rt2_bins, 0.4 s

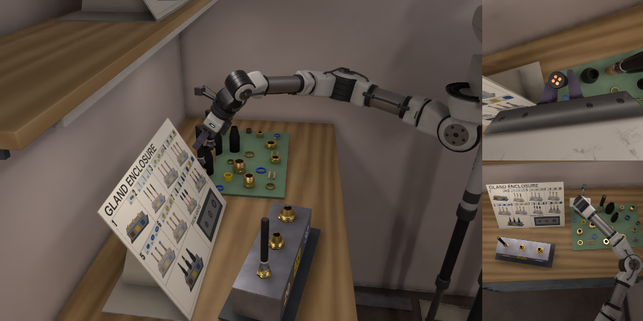R 959 94 150, 57 2 -82, 5 -100 0, 19. Base. Camera 563 1127 708, 22 -84 -49, -97 -24 -1

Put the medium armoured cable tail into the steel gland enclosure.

0 117 132 172 128 128 128 255 128 128 128
